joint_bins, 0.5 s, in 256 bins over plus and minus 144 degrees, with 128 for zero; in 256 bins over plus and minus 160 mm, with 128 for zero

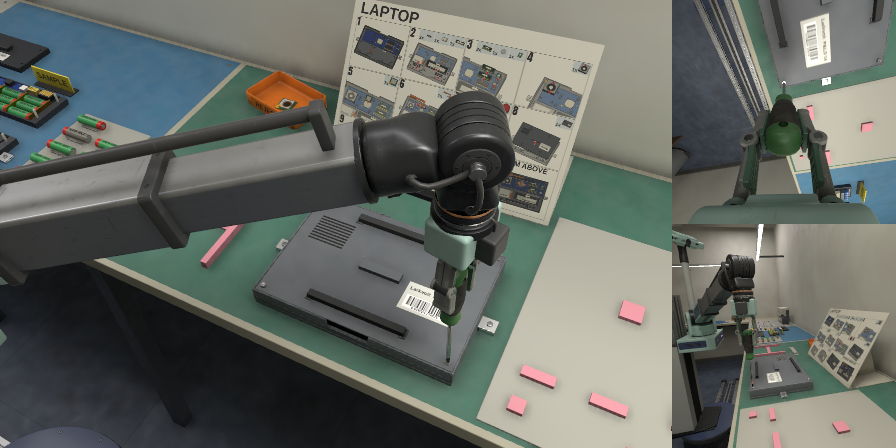R joints 65 103 184 184 0 -103 37, 391 -732 201, 0 -1 -100, 98 -21 0, 31. Torso joints 577. Base. Camera -59 -847 820, 58 35 -74, 46 -88 -6

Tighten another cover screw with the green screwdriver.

128 128 130 130 128 128 185 57 128 128 128 128
